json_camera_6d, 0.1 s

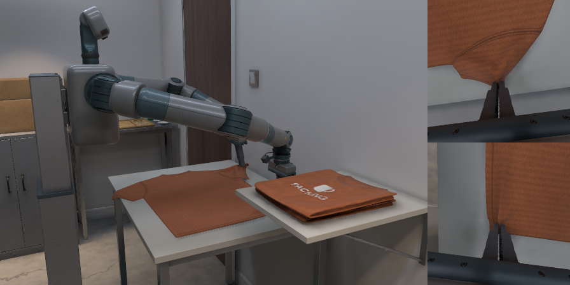R 275 239 1535, 4 97 23, -41 -20 89, 4. L 148 112 1973, 21 93 30, -41 -19 89, 4. Base. Camera 1411, -1 -97 -23
{"right": {"position": [0.275, 0.239, 1.535], "rotation": [-0.910, 0.130, -0.393, -0.412, -0.196, 0.890], "gripper": 0.004}, "left": {"position": [0.148, 0.112, 1.973], "rotation": [-0.886, 0.313, -0.341, -0.411, -0.195, 0.890], "gripper": 0.004}, "base": [0.000, 0.000, 0.000]}

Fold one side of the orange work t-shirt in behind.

{"right": {"position": [0.268, 0.225, 1.528], "rotation": [-0.909, 0.155, -0.386, -0.412, -0.200, 0.889], "gripper": 0.000}, "left": {"position": [0.133, 0.082, 1.959], "rotation": [-0.887, 0.310, -0.343, -0.412, -0.194, 0.890], "gripper": 0.000}, "base": [0.000, 0.000, 0.000]}
